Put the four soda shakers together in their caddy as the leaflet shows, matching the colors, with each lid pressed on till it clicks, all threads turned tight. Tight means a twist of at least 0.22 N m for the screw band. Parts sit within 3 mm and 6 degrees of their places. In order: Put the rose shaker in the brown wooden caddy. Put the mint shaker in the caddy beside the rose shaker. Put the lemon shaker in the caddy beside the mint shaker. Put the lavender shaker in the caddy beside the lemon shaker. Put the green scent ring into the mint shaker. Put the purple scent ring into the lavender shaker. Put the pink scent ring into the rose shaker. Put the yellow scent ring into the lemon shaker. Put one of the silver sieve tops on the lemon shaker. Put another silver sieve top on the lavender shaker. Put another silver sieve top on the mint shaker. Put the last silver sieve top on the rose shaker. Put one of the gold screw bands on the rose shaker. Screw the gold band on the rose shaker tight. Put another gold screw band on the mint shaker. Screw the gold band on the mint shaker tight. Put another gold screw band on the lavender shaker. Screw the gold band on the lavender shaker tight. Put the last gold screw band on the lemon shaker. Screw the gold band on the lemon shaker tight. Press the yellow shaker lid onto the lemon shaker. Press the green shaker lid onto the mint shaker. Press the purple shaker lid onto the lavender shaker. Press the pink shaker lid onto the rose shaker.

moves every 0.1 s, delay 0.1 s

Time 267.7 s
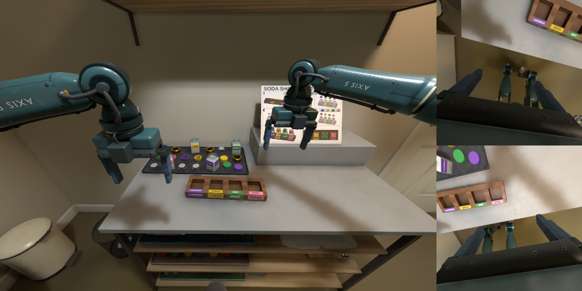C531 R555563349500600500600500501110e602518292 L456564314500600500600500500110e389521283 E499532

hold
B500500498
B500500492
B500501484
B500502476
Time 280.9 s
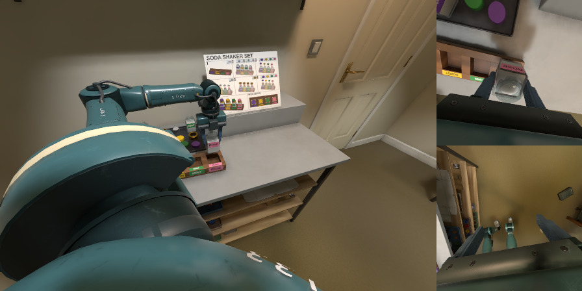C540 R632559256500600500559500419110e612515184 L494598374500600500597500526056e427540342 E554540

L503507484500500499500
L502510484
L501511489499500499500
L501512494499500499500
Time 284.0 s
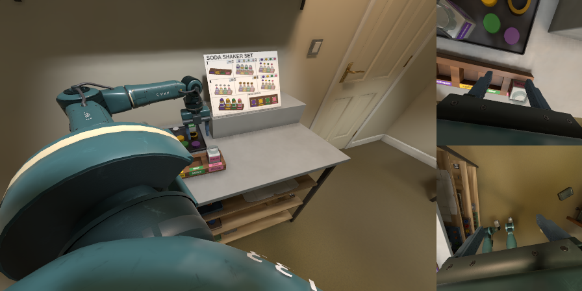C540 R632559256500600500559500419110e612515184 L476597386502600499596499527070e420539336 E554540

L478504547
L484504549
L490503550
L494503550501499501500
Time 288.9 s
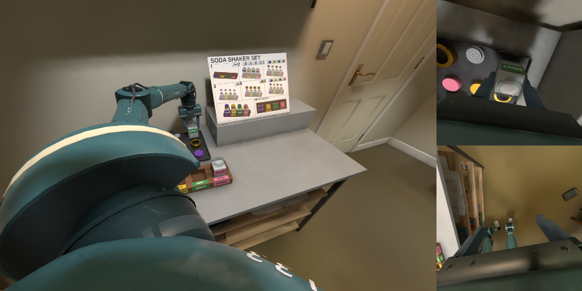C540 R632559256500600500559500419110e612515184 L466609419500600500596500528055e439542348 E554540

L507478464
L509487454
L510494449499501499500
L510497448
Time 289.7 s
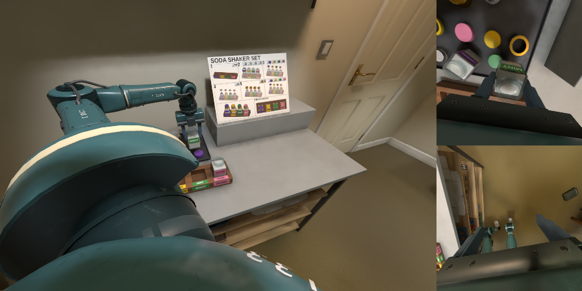C540 R632559256500600500559500419110e612515184 L474600379500600501596500527055e415538331 E554540

L510498449
L510498451
L508498459499501500500
L506498471
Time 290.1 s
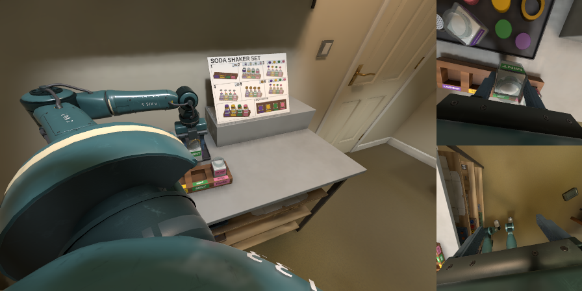C540 R632559256500600500559500419110e612515184 L478599357500600501597500526055e410536325 E554540

L504499485
L501499495
hold
hold
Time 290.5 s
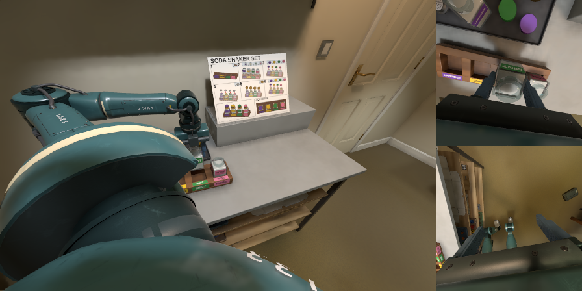C540 R632559256500600500559500419110e612515184 L479599352500600500597500525055e409536324 E554540

L503503491
L506507482
L506509482500500499500
L504510487e501503500
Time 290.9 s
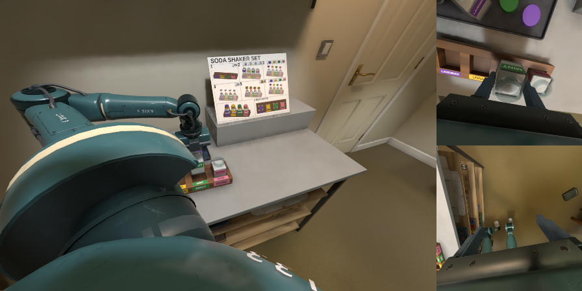C540 R632559256500600500559500419110e612515184 L481601346501600501597499525055e409535325 E554540

L501511493
L501510498
L500511500
L499512500
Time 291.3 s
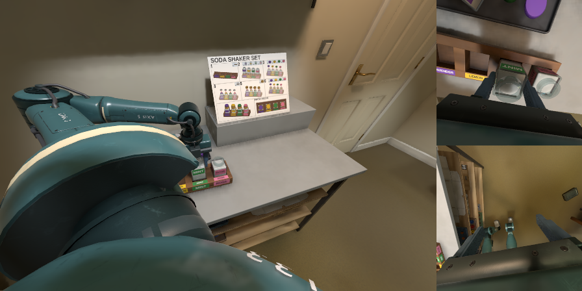C540 R632559256500600500559500419110e612515184 L481606344501600500597499525055e410535325 E554540

L499512500
L500510500
L500507500
L501505500
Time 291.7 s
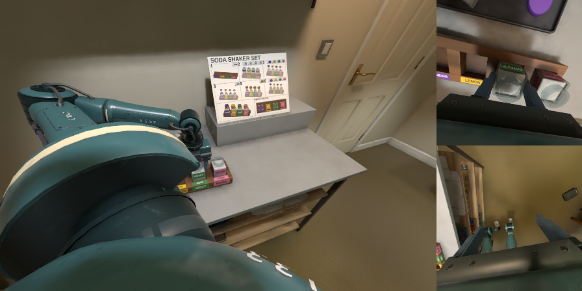C540 R632559256500600500559500419110e612515184 L481611344501600500597499525055e411535326 E554540

hold
hold
hold
L500500500
L500500500499500500512
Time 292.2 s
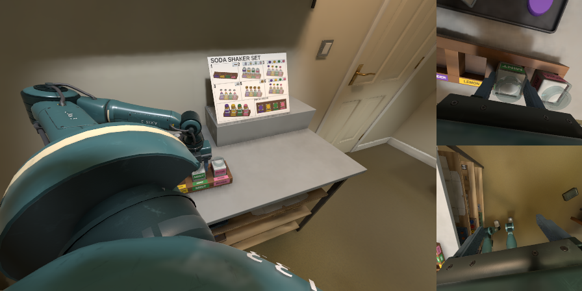C540 R632559256500600500559500419110e612515184 L481612344501600501597499525055e411535327 E554540

hold
hold
hold
hold
hold
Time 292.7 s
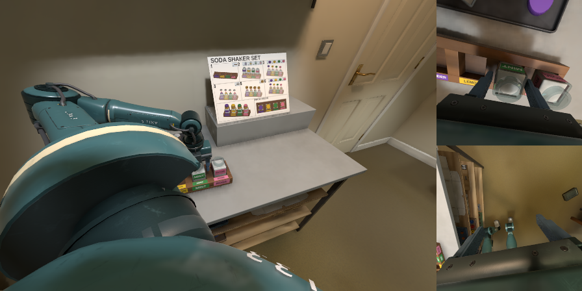C540 R632559256500600500559500419110e612515184 L481612344500600500597500525067e411535327 E554540

L500490500
L500479500
L500471503
L498469510500500499503e497505495
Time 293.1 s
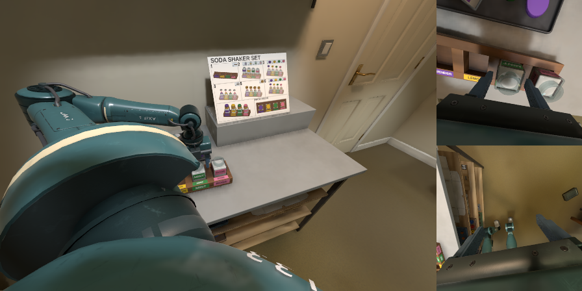C540 R632559256500600500559500419110e612515184 L481603345500600500597500525067e410535325 E554540

L495477526500499499500
L493487540500498500500
L492496548500497501500
L491501551500496500500
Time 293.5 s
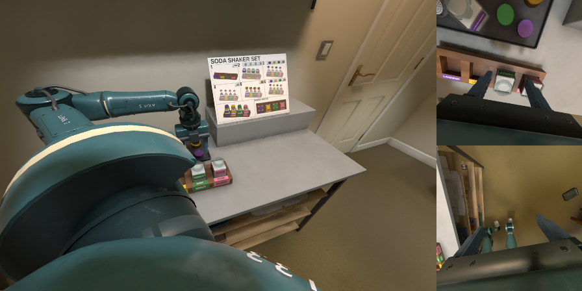C540 R632560256500600500559500419110e613515184 L478597361501600500596499528070e411537327 E554540

L491503551501496500500
L491503552501496500500
L491503552501496500500
L491504551501496501500
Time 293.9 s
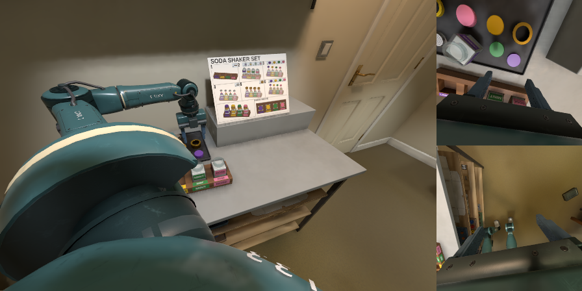C540 R632560256500600500559500419110e612515184 L474598384501600500594499534070e418538334 E554540

L491504551501496501500
L491503551501496500500
L490503552501496500500
L491504550501496501500
